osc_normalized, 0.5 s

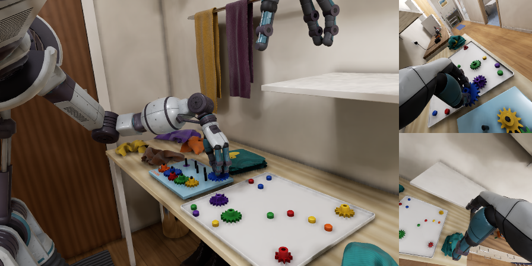R 566 -353 525, 0 0 -100, 100 0 0, 119, tips 21 -14 152, 30 130 154, 6 130 155. L 582 83 98, 0 -2 -100, -13 99 -2, 12, tips 22 -43 152, 34 -76 154, 9 -74 154. Camera 165 -845 518, 35 90 -26, 92 -38 -8

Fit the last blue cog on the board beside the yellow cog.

[0.000, 0.000, 0.000, 0.000, 0.000, 0.000, -1.00, 0.000, 0.000, 0.000, 0.000, 0.000, 0.000, 0.000, 0.000, 0.000, -0.085, 0.455, 0.001, 0.006, -0.003, 0.028, 1.00, 0.000, 0.000, 0.000, 0.000, 0.000, 0.000, 0.000, 0.000, 0.000]
